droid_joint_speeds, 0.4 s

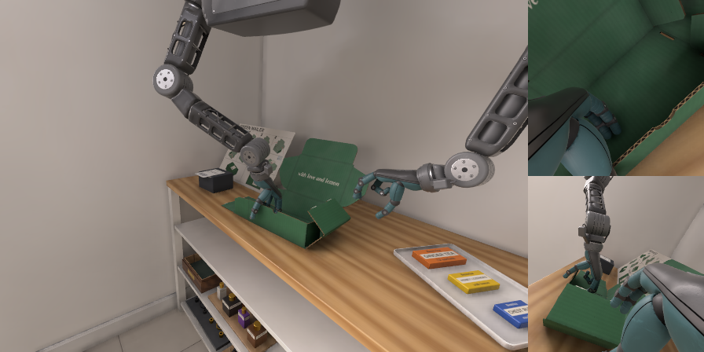R joints 13 75 -106 93 19 47 0, 46 -298 931, -2 45 -89, 28 86 42, 57, tips 15 11 124, 24 83 125, 7 83 125, -10 41 66. L joints -23 19 -66 87 -33 -53 67, 23 15 807, -33 9 -94, -90 28 35, 67, tips 15 2 124, 22 -79 124, 6 -81 124, -10 -41 65. Torso joints 721. Base. Camera -619 -440 1185, 78 56 -29, 59 -81 3

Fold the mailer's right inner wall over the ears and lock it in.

[-0.03, -0.28, 0.00, -0.49, 0.25, 0.34, 0.64, 0.40, 0.000, 0.000, 0.000, 0.000, 0.000, 0.000, 0.000, 0.000, 0.000, 0.000, 0.000, 0.000, 0.00, 0.00, 0.00, 0.00, 0.00, 0.00, 0.00, 0.24, 0.000, 0.000, 0.000, 0.000, 0.000, 0.000, 0.000, 0.000, 0.000, 0.000, 0.000, 0.000, 0.000, 0.000, 0.000, 0.000]
